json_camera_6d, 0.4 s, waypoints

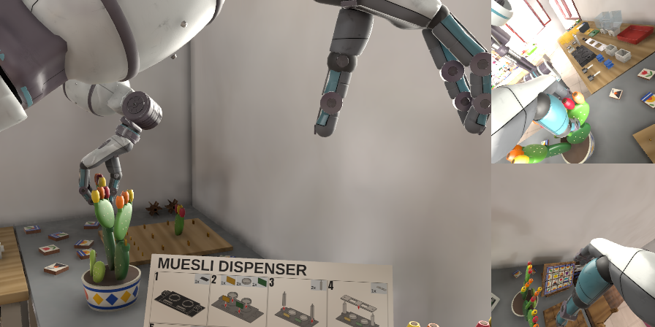R 151 -47 553, 9 98 18, 95 -3 -29, 119, tips 21 -14 152, 30 130 154, 6 130 155. L -370 92 1426, 4 98 17, 90 -11 41, 9, tips 22 -43 153, 34 -74 154, 9 -72 154. Camera 629, 1 -98 -21
{"right": {"position": [0.151, -0.047, 0.553], "rotation": [0.283, -0.196, 0.939, 0.955, -0.035, -0.295], "gripper": 0.119, "thumb": [0.021, -0.014, 0.152], "index": [0.030, 0.130, 0.154], "middle": [0.006, 0.130, 0.155]}, "left": {"position": [-0.370, 0.092, 1.426], "rotation": [-0.427, -0.135, 0.894, 0.903, -0.110, 0.415], "gripper": 0.009, "thumb": [0.022, -0.043, 0.153], "index": [0.034, -0.074, 0.154], "middle": [0.009, -0.072, 0.154]}}

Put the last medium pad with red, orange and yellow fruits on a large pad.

{"right": {"position": [0.152, -0.046, 0.553], "rotation": [0.278, -0.199, 0.940, 0.957, -0.028, -0.289], "gripper": 0.119, "thumb": [0.021, -0.014, 0.152], "index": [0.030, 0.130, 0.154], "middle": [0.006, 0.130, 0.155]}, "left": {"position": [-0.369, 0.102, 1.428], "rotation": [-0.432, -0.134, 0.892, 0.901, -0.112, 0.420], "gripper": 0.000, "thumb": [0.022, -0.053, 0.150], "index": [0.033, -0.068, 0.153], "middle": [0.009, -0.067, 0.152]}}
